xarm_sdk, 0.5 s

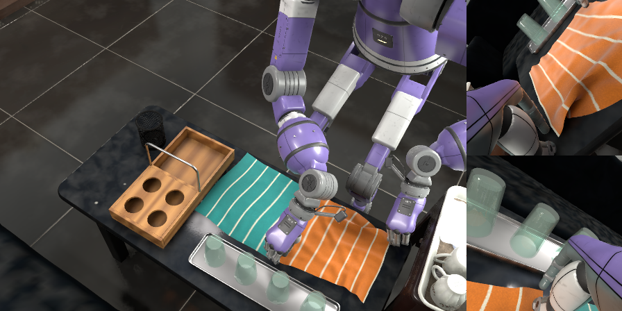R 500 51 453, 7 -1 -100, 98 -17 7, 5, tips 14 32 125, 16 61 125, 7 44 74, -10 40 66. L 272 259 452, 0 24 -97, -100 -6 -1, 5, tips 14 -32 124, 15 -61 125, 7 -44 74, -10 -40 66. Base. Camera 958 252 1485, -49 -38 -79, -61 79 0
right.set_servo_cartesian([499.9, 50.8, 453.4, 176.0, -0.4, 79.9])
right.set_gripper_position(48)
right.move_thumb(14.2, 32.0, 124.5)
right.move_index(15.6, 61.2, 125.3)
right.move_middle(6.6, 43.7, 74.1)
right.move_ring(-10.0, 39.9, 65.9)
left.set_servo_cartesian([271.8, 258.6, 452.0, -179.3, 13.9, -86.2])
left.set_gripper_position(45)
left.move_thumb(14.4, -32.5, 124.2)
left.move_index(15.5, -61.2, 125.0)
left.move_middle(6.5, -43.9, 74.0)
left.move_ring(-10.0, -39.9, 66.3)
base.move(0.0, 0.0, 0.0)

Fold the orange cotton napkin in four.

right.set_servo_cartesian([501.0, 49.3, 450.5, 176.0, -0.3, 79.9])
right.set_gripper_position(42)
right.move_thumb(15.2, 32.8, 124.6)
right.move_index(15.5, 61.2, 125.3)
right.move_middle(6.5, 43.7, 73.8)
right.move_ring(-10.0, 39.7, 65.3)
left.set_servo_cartesian([269.6, 259.7, 448.1, -180.0, 14.0, -86.4])
left.set_gripper_position(50)
left.move_thumb(14.8, -32.0, 124.8)
left.move_index(15.4, -61.5, 125.1)
left.move_middle(6.4, -43.8, 73.2)
left.move_ring(-10.0, -39.9, 66.4)
base.move(0.1, -0.1, 0.0)
